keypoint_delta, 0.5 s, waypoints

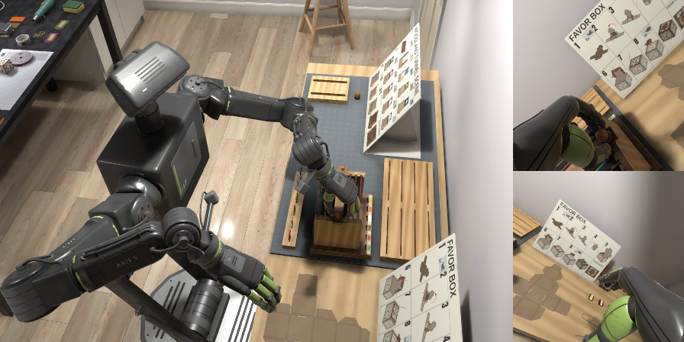R -84 949 538, 0 100 0, 96 0 -27, 96, tips 15 -12 123, 21 106 124, 4 106 125, -13 107 122, -28 104 102. L 144 1145 873, -5 100 2, -93 -6 37, 25, tips 15 -27 124, 24 -67 126, 6 -67 126, -10 -41 62, -22 -40 56. Base. Camera 1332, -5 74 67, 100 7 0

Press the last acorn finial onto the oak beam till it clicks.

R500500500500500500500500500t500500500 L502482502495499502503499499t500502500i500499500m500499500r500501503l500500503 B500500500
